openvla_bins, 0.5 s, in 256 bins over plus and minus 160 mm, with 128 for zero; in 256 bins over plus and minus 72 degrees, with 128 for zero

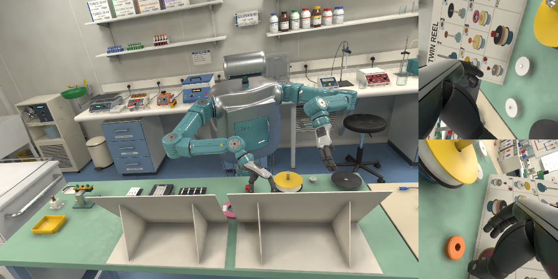R 203 219 953, -1 100 5, 86 3 -50, 53, tips 15 13 124, 21 81 125, 4 81 125. L 484 79 960, 55 81 18, 41 -46 79, 96, tips 15 27 115, 21 -120 115, 4 -120 117. Base. Camera 715, -14 -89 -44

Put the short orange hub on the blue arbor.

135 164 145 128 128 128 143 128 128 128 128 128 128 128 128 128 128 128 128 128 128 128 255 128 128 128 128 128 128 128 128 128 128 128 128
